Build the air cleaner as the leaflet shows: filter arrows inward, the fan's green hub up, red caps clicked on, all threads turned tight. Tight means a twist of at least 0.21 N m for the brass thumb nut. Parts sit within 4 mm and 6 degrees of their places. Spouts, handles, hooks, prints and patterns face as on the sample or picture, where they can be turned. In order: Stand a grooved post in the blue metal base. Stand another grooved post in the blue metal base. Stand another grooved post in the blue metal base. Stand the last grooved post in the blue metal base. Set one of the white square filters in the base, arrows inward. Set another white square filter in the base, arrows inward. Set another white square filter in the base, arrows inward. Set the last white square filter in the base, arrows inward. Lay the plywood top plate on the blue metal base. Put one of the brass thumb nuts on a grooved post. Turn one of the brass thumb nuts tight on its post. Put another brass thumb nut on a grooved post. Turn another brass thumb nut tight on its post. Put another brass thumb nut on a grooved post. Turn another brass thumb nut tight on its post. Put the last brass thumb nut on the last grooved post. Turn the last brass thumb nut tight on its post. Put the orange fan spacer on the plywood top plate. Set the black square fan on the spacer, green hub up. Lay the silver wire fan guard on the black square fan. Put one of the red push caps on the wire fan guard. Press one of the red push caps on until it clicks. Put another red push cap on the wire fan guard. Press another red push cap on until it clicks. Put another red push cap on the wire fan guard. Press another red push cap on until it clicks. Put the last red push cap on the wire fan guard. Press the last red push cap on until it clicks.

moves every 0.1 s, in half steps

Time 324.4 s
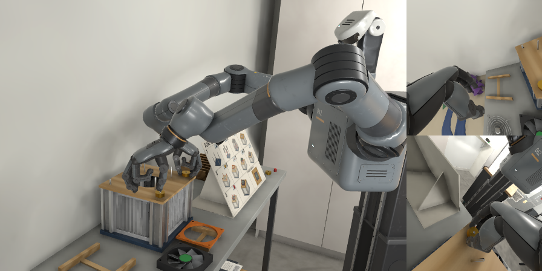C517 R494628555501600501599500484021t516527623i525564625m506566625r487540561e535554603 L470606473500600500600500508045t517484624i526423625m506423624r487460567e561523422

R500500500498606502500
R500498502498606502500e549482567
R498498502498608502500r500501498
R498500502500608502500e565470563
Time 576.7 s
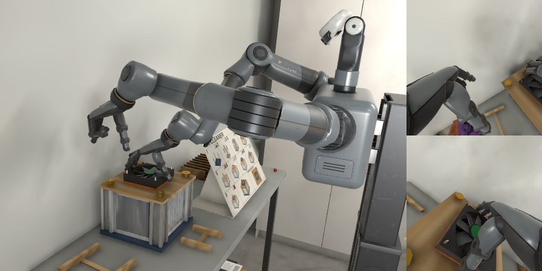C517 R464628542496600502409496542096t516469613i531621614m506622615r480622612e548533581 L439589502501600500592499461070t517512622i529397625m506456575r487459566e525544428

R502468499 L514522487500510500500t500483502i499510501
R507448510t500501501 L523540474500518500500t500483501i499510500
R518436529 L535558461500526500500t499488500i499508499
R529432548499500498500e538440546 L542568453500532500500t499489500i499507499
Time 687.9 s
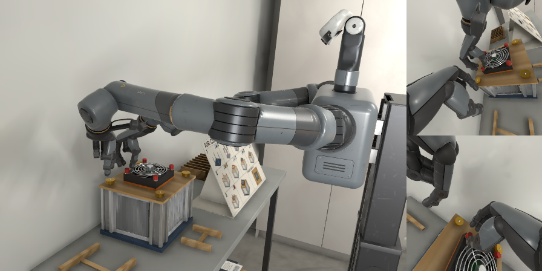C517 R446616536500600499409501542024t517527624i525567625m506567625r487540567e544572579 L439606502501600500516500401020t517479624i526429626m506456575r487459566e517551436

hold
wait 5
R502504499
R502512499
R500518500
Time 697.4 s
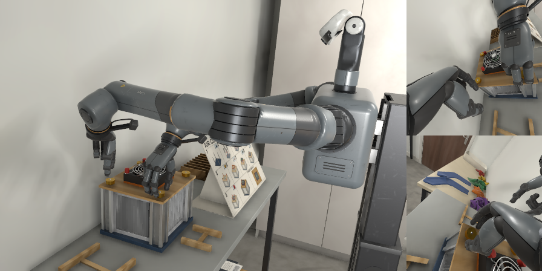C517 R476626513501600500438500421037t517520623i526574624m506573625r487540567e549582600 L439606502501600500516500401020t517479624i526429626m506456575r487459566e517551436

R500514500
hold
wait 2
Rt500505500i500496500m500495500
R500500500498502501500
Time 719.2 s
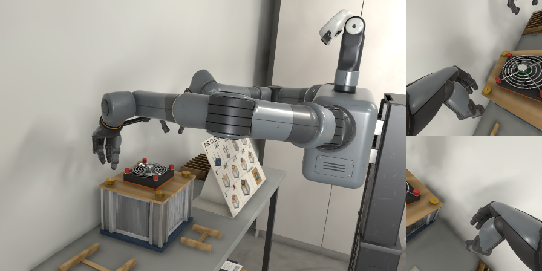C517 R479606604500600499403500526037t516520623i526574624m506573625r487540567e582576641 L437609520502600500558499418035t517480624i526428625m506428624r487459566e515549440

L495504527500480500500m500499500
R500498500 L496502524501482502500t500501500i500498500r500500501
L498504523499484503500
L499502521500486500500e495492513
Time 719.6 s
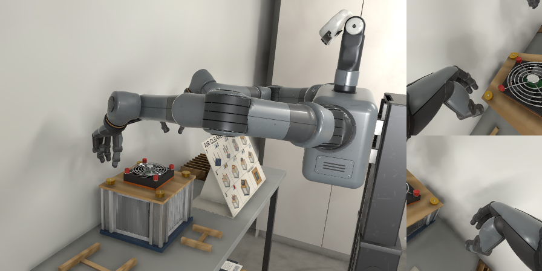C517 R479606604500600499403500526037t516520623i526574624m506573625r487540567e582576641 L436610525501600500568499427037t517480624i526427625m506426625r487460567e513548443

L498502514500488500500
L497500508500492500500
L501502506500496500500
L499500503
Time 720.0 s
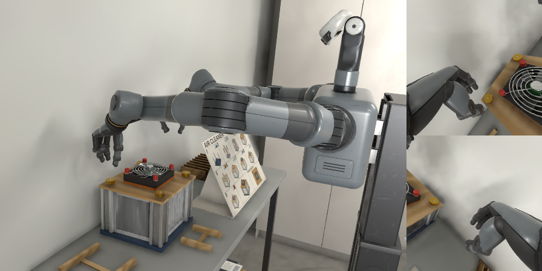C517 R479606604500600499403500526037t516520623i526574624m506573625r487540567e582576641 L435610527501600500572499430037t517480624i526427625m506426625r487460567e512547445

hold
hold
hold
L500510509500492500500
L499524516500486500500
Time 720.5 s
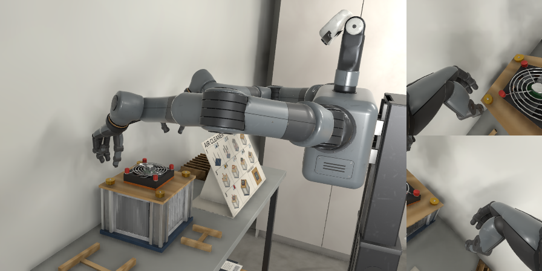C517 R479606604500600500403500526037t516520623i526574624m506573625r487540567e582576641 L435612528501600500574499433037t517480624i526427625m506426625r487460567e512548445

L499540521500486500500
L496548520500486500500
L499546512
L500536504
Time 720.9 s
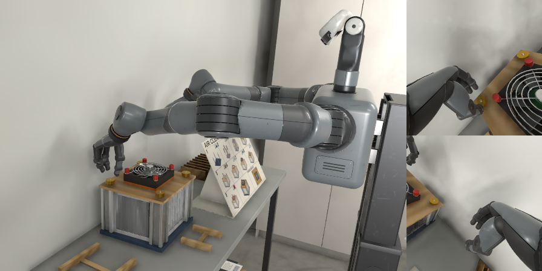C517 R479606604500600499403500526037t516520623i526574624m506573625r487540567e582576641 L435620531501600500579499439037t517480624i526427625m506426625r487460567e510552449

L500520500
L502506499
hold
hold
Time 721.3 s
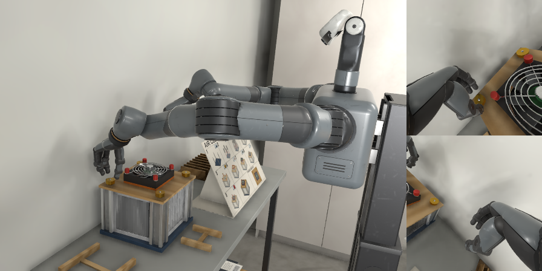C517 R479606604500600499403500526037t516520623i526574624m506573625r487540567e582576641 L435623531501600500579499439037t517480624i526427625m506426625r487460567e510553449

L500510500
L500520500
L500526500
L501522497
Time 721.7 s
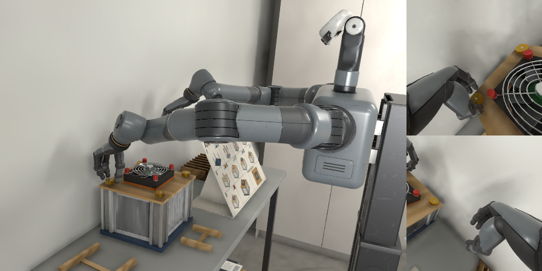C517 R479606604500600499403500526037t516520623i526574624m506573625r487540567e582576641 L435627531501600500579499439037t517480624i526427625m506426625r487460567e509555449

L501512497e499496503
L500504500e499496503
hold
hold
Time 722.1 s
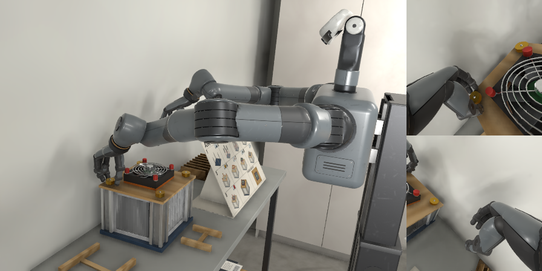C517 R479606604500600499403500526037t516520623i526574624m506573625r487540567e582575641 L435628531501600500579499439037t517480624i526427625m506426625r487460567e509555450

L500498500t500497500i500502500m500503500
Lt500495500i500505500m500505500
L500498500500502500500t500495500m500505500
Lt500495500i500505500m500505500
Lt500496500i500505500m500505500
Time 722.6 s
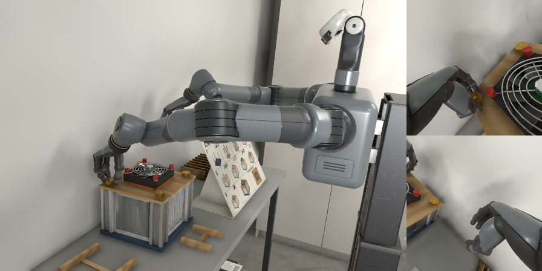C517 R479606604500600499403500526037t516520623i526574624m506573625r487540567e582575641 L435628531501600500579499438027t517475624i525432625m506431625r487460567e509555450

L502500499500502500500t500496500i500505500m500505500
Lt500501500i500501500m500501500
L500500500500502500500t501488497i500505498m500506497r500500498
Lt502476492i499511496m500511495r500500497
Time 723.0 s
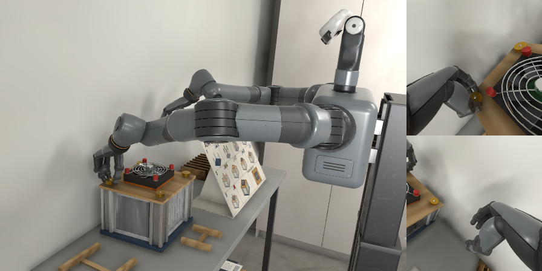C517 R479606604500600499403500526037t516520623i526574624m506573625r487540567e582575641 L435628531501600500578499437024t517474624i525434625m506434625r487460567e509555450

L502500499500506500500t504467487i499516495m500515493
L502498499501520502500r500500497
L500498500500538500500i499516495m500516494r500500497
L500498500500548500500
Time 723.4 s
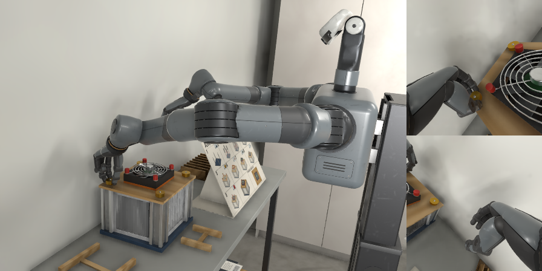C517 R479606604500600499403500526037t516520623i526574624m506573625r487540567e582575641 L435628531501600500568499426020t519470623i525434624m506435624r487460563e509555450

L503498501500550500500t501471488i499517494r500500497
L504498503500534500500
hold
L505498502t497470488m500513494r500499497
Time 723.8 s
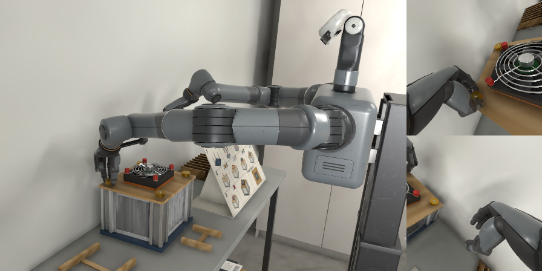C517 R479606604500600500403500526037t516520623i526574624m506573625r487540567e582575641 L434628531501600500549500413019t522470623i525434624m506436624r487460560e508557451

hold
Lt498478492i499513496m500510495
Lt499492498i500504499m500504499r500501501
Lt500501500i500499500m500499500r500501502
Lt500501500i500499500m500499500
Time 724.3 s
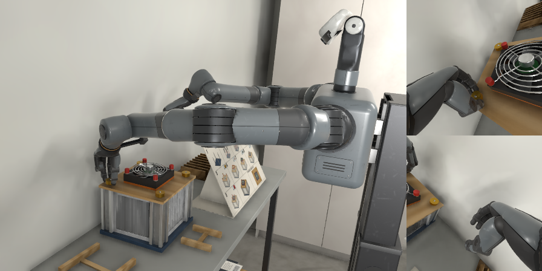C517 R479606604500600500403500526037t516520623i526574624m506573625r487540567e582575641 L434628531501600500549500413021t522472623i525433625m506436625r487459559e508557451

Lt499502500i500498500m500498500
Lt500501500i500498500m500498500
Lt499505500i501494500m500494500r500500502
Lt497507500m500492499r500500504
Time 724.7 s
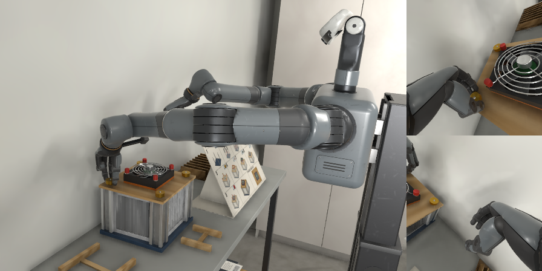C517 R479606604500600499403500526037t516520623i526574624m506573625r487540567e582575641 L435628531501600500548500412030t521476623i526429624m506430625r487460560e508557451

Lt496506500m500494500r500500505
Lm500498500r500500505
Lt498501500
hold
Lr500500501
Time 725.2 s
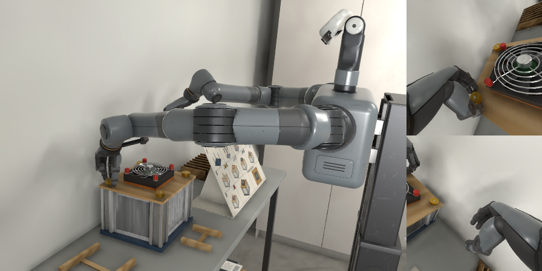C517 R479606604500600499403500526037t516520623i526574624m506573625r487540567e582575641 L435628531501600500548499412037t517480623i526427624m506427625r487460566e508557451

hold
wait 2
L500480500
L500460500
L502446499
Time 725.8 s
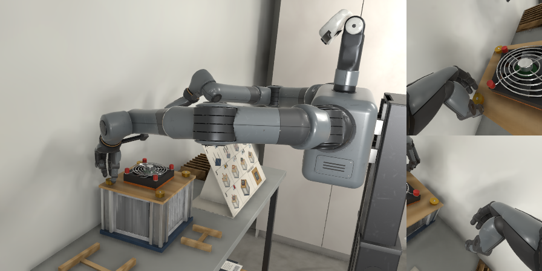C517 R479606604500600499403500526037t516520623i526574624m506573625r487540567e582575641 L435624531501600500548500412037t517480623i526427624m506427625r487460567e509556450

L507444501e507472492
L528452511
L554468521
L576486530
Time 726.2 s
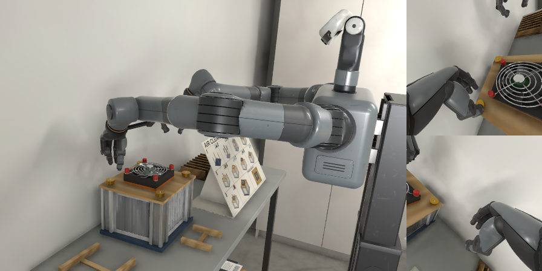C517 R479606604500600499403500526037t516520623i526574624m506573625r487540567e582576641 L439615533501600500548500412037t517480623i526427624m506427625r487460567e511550447

L587494534
L591500534
L591500534e511484486
L590502535e507488492
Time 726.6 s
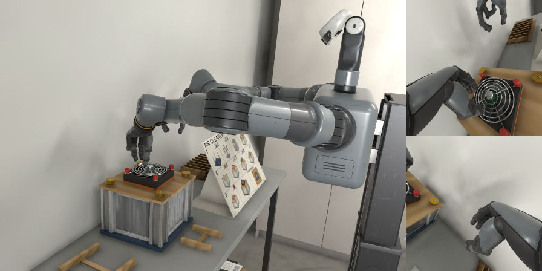C517 R479606604500600499403500526037t516520623i526574624m506573625r487540567e582576641 L460614541501600500548499412037t517480623i526427624m506427625r487460567e514547443

L590500535e506492493
L590500535
L589500533
L589500533
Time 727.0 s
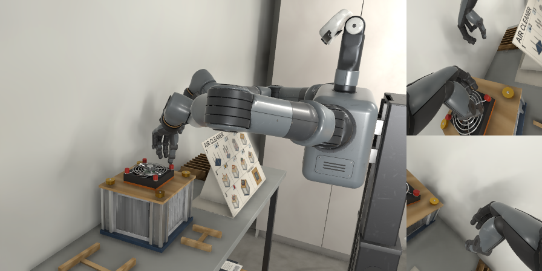C517 R479606604500600499403500526037t516520623i526574624m506573625r487540567e582575641 L477614547500600500548500412037t517480623i526427624m506427625r487460567e514546442

L586504532
L565520525
L538536515
L514542507
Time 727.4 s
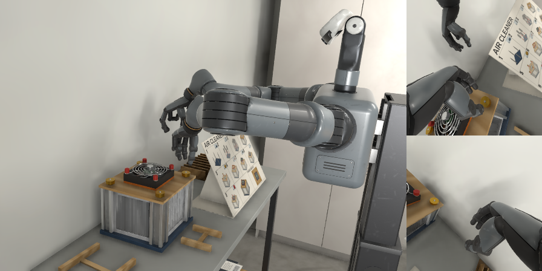C517 R479606604500600499403500526037t516520623i526574624m506573625r487540567e582575641 L494618554500600500548499412037t517480623i526427624m506427625r487460567e512549444

L503538501e494514507
L499522498
hold
hold
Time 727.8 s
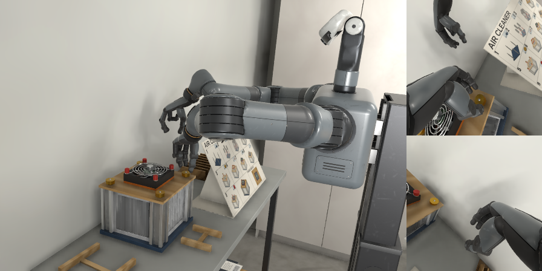C517 R479606604500600499403500526037t516520623i526574624m506573625r487540567e582576641 L494623554501600500548499412037t517480623i526427624m506427625r487460567e512551445

hold
L500512500
L500524500
L502526499
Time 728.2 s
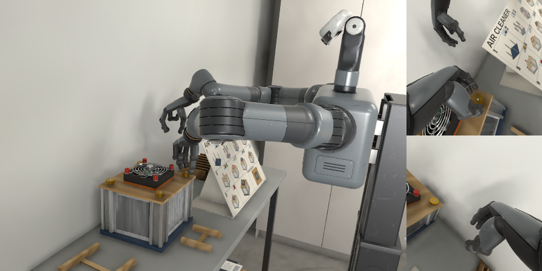C517 R479606604500600499403500526037t516520623i526574624m506573625r487540567e582576641 L494625554501600500548499412037t517480623i526427624m506427625r487460567e511552445

L502522499
L502512499
L500504500
hold
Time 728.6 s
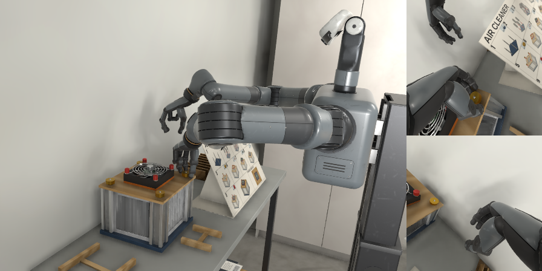C517 R479606604500600499403500526037t516520623i526574624m506573625r487540567e582576641 L494628554501600500548499412037t517480623i526427624m506427625r487460567e511554445

L500500500
Lt500498500i500502500m500503500
L500500500500502500500t500495500i500504500m500505500
Lm500505500
L500500500500502500500t499496500i500504500m500505500
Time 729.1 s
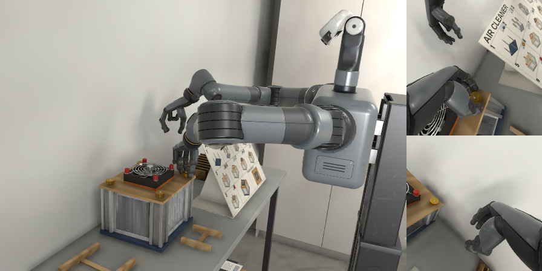C517 R479606604500600499403500526037t516520623i526574624m506573625r487540567e582576641 L494628554501600500547499412029t517476623i526430624m506431625r487460567e511554445

Lt499497500i500504500m500505500
L500498500500502500500t500497500i500504500m500505500
Lt500496500i500504500m500500499
L501500497500502500500t500501500i500504500m500500499
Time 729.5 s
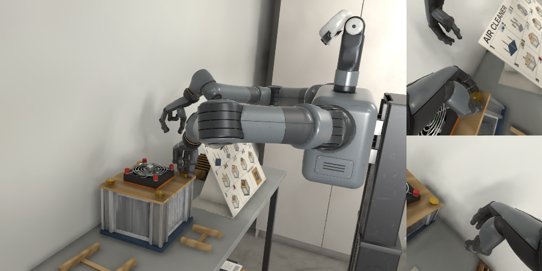C517 R479606604500600499403500526037t516520623i526574624m506573625r487540567e582576641 L494628554501600500546499411024t517474624i525435625m506433625r487460567e511554445

Li500504500
L500500500500502500500t500495499i500502499m500504499
L500500500500506500500t502481495i499508497m500509497r500500498
L501500497500520500500t503470489i499514495m500515494r500500497
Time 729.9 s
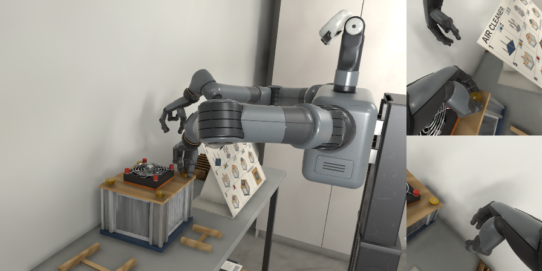C517 R479606604500600499403500526037t516520623i526574624m506573625r487540567e582576641 L494628554501600500542499409021t517472623i525436624m506434624r487460566e511554445

L501498497500536500500t504468488i499515495m500515494
L499498498498548501500i499516495m500516494r500500497
L500498500500550500500t501470488i499517494r500500497
L502498499500534500500t498471488
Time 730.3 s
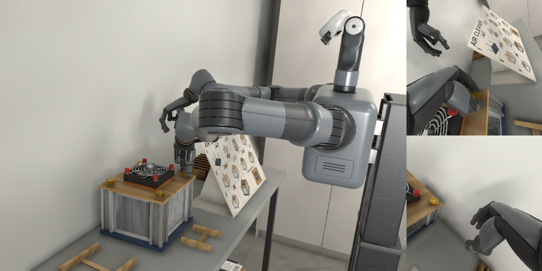C517 R479606604500600499403500526037t516520623i526574624m506573625r487540567e582576641 L494628554501600499511499401019t522471623i525435625m506436624r487460562e511549447

Lm500514494r500500497
hold
Lt495471488r500499497
Lt496477492i499514496m500511496r500500498
Lt498492498i500505499m500504499r500500501
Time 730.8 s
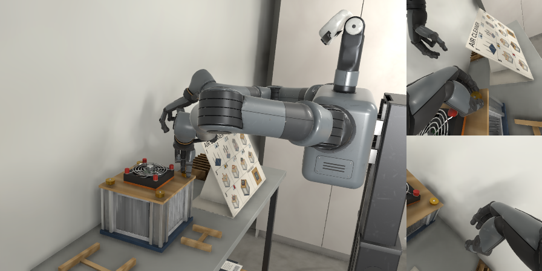C517 R479606604500600499403500526037t516520623i526574624m506573625r487540567e582576641 L494628554501600499509499400019t522471623i525435625m506436625r487459558e511548447

Lt500501500i500499500m500499500
Lt500501500i500499500
Lt500502500i500498500m500498500
Lt500502500i500498500m500498500
Lt499506500i501495500m500495500r500500501
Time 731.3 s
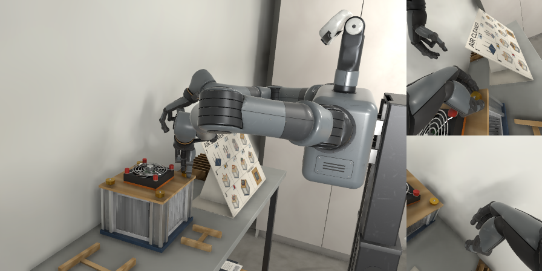C517 R479606604500600499403500526037t516520623i526574624m506573625r487540567e582576641 L494628554501600499508499400025t523473623i525432625m506433625r487459560e511548447

Lt496507500i501494500m500492499r500500504
Li500496500r500500505
Lt496503500m500497500r500500505
Lt497501500
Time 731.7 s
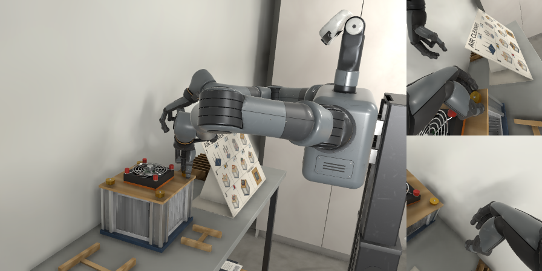C517 R479606604500600499403500526037t516520623i526574624m506573625r487540567e582576641 L494628553501600499508499400037t519480623i526427625m506426624r487460564e511548447

hold
Lm500501500
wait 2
L500480500e504484498
L499458498e508474494
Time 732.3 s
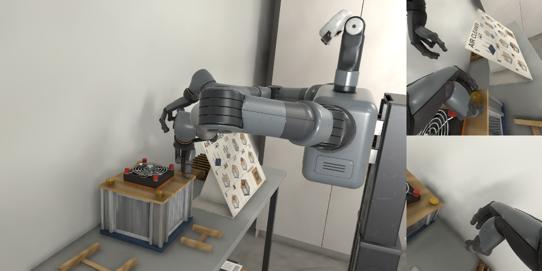C517 R479606604500600499403500526037t516520623i526574624m506573625r487540567e582576641 L494628553501600499508499400037t517480624i526427625m506426625r487459566e511547447

L490438494e514468487
L480424485500498500500
L471410481500496500500
L467406478500496500500
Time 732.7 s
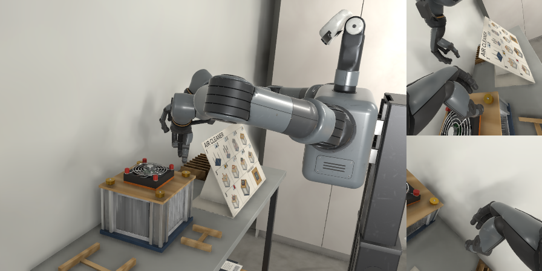C517 R479606604500600499403500526037t516520623i526574624m506573625r487540567e582576641 L491613551501600500509499400037t517480624i526427625m506426625r487459566e515541443

L466406479500496500500
L466406479499496498500
L466406479499496498500e514474493
L467408478500496500500e514474496
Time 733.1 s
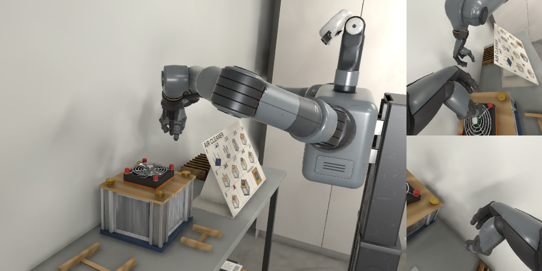C517 R479606604500600499403500526037t516520623i526574624m506573625r487540567e582576641 L484592547501600500512500401037t517480624i526427625m506426625r487459566e519536440

L470414479500496500500e512480497
L473422480500496500500e507484501
L478440486
R500500500 L485462492498498501500
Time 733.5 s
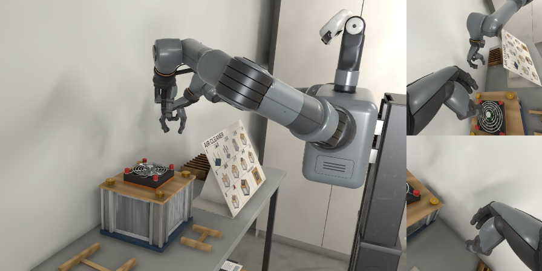C517 R479606604500600499403500526037t516520623i526574624m506573625r487540567e582575641 L477574542501600500515500401037t517480624i526427625m506426625r487459566e521532440

L492482497
hold
hold
hold
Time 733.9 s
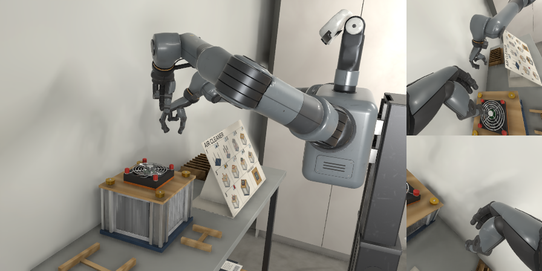C517 R479606604500600499403500526037t516520623i526574624m506573625r487540567e582576641 L476571542501600499516499401037t517480624i526427625m506426625r487459566e520531440

hold
hold
hold
hold
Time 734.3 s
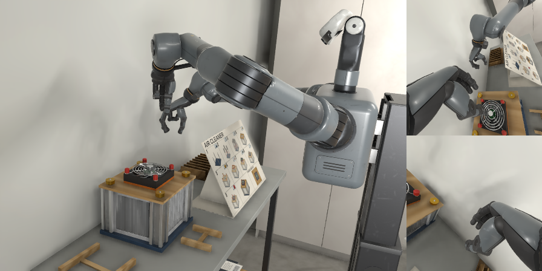C517 R479606604500600499403500526037t516520623i526574624m506573625r487540567e582576641 L476571542501600499516499401037t517480624i526427625m506426625r487459566e520531440

hold
hold
hold
hold
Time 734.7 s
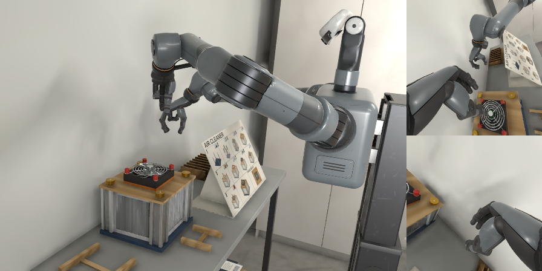C517 R479606604500600499403500526037t516520623i526574624m506573625r487540567e582576641 L476571542501600499516499401037t517480624i526427625m506426625r487459566e520531440

done
